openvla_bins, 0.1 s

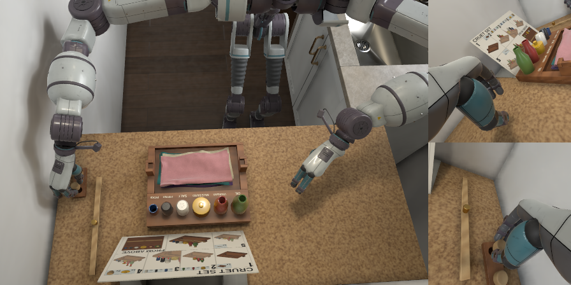R -483 152 1173, -2 42 91, -45 81 -38, 18, tips 21 37 153, 30 75 155, 6 76 155. L 294 125 1140, -22 60 77, 60 -54 59, 40, tips 21 -28 153, 30 -88 155, 6 -88 154. Base. Camera 1214, 3 -41 -91

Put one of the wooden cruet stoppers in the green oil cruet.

131 126 122 128 127 127 6 128 128 128 128 128 128 128 128 128 128 128 128 128 128 128 85 128 128 128 128 128 128 128 128 128 128 128 128
